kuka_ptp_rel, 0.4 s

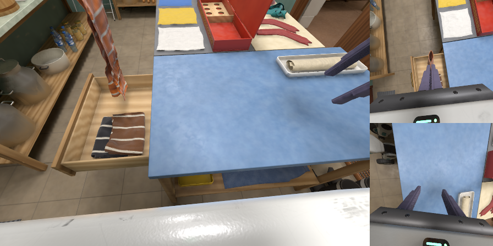R joints 112 87 -88 117 97 -97 -49, 394 -403 991, 25 5 -97, 95 -18 24, 71. L joints 125 11 -116 34 117 -90 19, 665 200 1146, 34 0 -94, -1 -100 0, 3. Torso joints 292. Base. Head -5 56. Camera 141 -6 1249, 56 -5 -83, -9 -100 0

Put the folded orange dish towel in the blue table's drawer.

L: PTP_REL {A1 0.19, A2 1.96, A3 0.24, A4 1.21, A5 -0.62, A6 0.09, A7 -0.76}
L: GRIP(0.2)
